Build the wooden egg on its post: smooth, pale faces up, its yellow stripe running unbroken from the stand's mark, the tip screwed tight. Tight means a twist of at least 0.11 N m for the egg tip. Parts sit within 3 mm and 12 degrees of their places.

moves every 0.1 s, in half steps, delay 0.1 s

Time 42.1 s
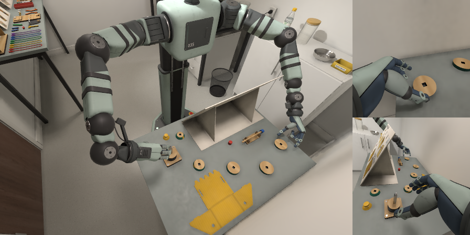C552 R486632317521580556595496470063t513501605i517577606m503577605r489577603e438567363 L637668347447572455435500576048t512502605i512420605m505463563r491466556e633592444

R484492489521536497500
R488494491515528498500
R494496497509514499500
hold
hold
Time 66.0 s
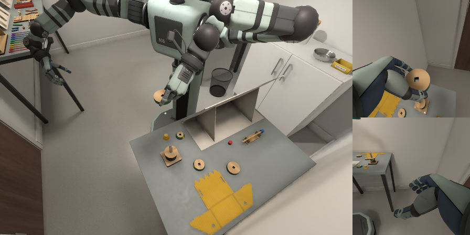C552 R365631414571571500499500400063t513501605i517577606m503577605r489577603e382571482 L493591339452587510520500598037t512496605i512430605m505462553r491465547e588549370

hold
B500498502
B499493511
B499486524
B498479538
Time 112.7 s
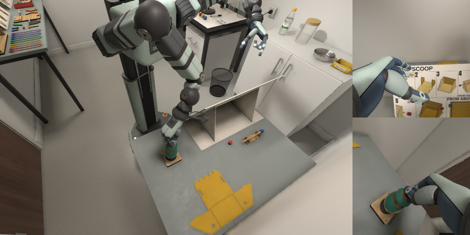C552 R500645329503599489424495435000t526551595i514542605m504534593r492533556e486545359 L583591411455571446423500564048t512502605i512419605m505464562r491467555e571563521

R497506499
hold
hold
hold
Rt497487508m500506506
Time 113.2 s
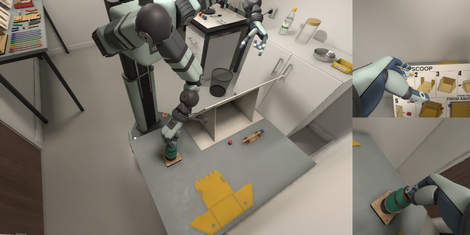C552 R500647329503599489424495435000t526551595i514542605m504534593r492533556e487546359 L582591411455571446423500564048t512502605i512419605m505464562r491467555e571563521

Rt497483509m500508507
hold
Rt498490504m499508506
Rm499505504
Rm499503504
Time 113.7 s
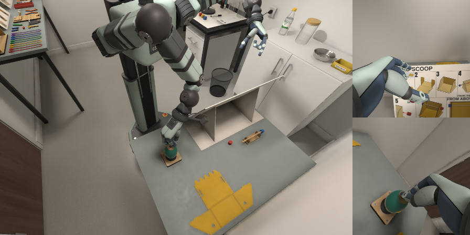C552 R500647329503599489424495435000t524535604i514541605m504544602r492533556e487546359 L582591411455571446423500564048t512502605i512419605m505464562r491467555e571563521

Rm500502503
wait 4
R496500500
hold
hold
hold
R491490496500494500500
R484480493500486500500
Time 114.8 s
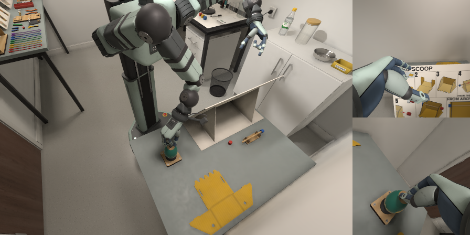C552 R499646329503599489425495434000t524533604i514541605m504547605r492533556e486545359 L582591411455571446423500564048t512502605i512419605m505464562r491467555e571563521

R482480492503476501500
R484484493504468500500
R487486494503464501500
R488488495503464501500
R488488495503464501500
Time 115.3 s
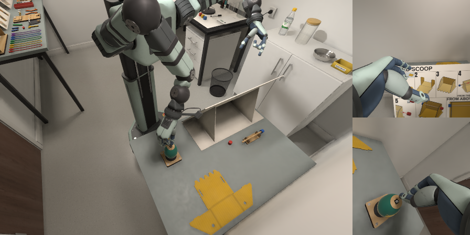C552 R496642327505600492446496416000t524533604i514541605m504547605r492533556e479538358 L582591411455571446423500564048t512502605i512419605m505464562r491467555e571563521

R487488494503464501500
R487488494503464501500
R485488495504464502500
R487488494504464502500
R487488494504464500500
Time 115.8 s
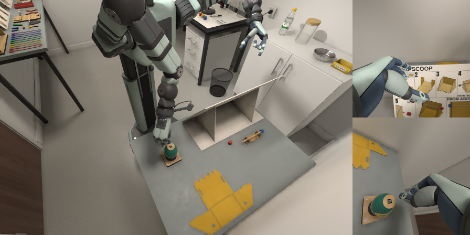C552 R494639326505600496476498403000t524533604i514541605m504547605r492533556e469532356 L582591411455571446423500564048t512502605i512419605m505464562r491467555e571563521

R487488494503464501500
R488488495504468502500
R492492498501480502500
R495498499500492500500
hold
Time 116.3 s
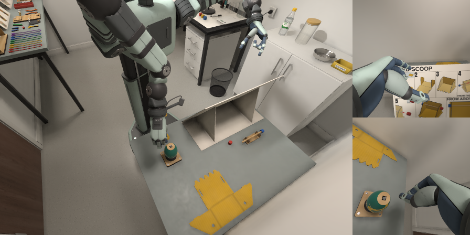C552 R492637325505600499499499400000t524533604i514541605m504547605r492533556e460530353 L582591411455571446423500564048t512502605i512419605m505464562r491467555e571563521

hold
B500500499
B498497490
B495492473
B492486454
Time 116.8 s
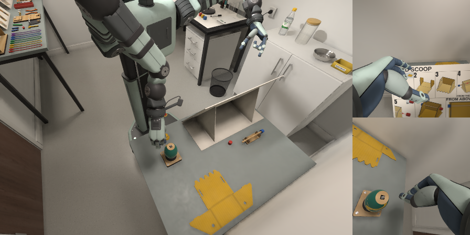C552 R487637324505600499495499400000t524533604i514541605m504547605r492533556e455530353 L580592407453571447425500566048t512502605i512419605m505464562r491467555e571563517

B489482442
B488480437
B489482440
B491485450
B494490468
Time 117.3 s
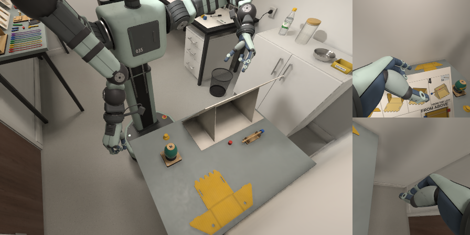C552 R447637318505600498475500403000t524533604i514541605m504547605r492533556e423530354 L555591380444571458441500580048t512502605i512419605m505464562r491467555e571563491

B497496488
B494498509
B486495529
R499496505 B477491547
B470489558
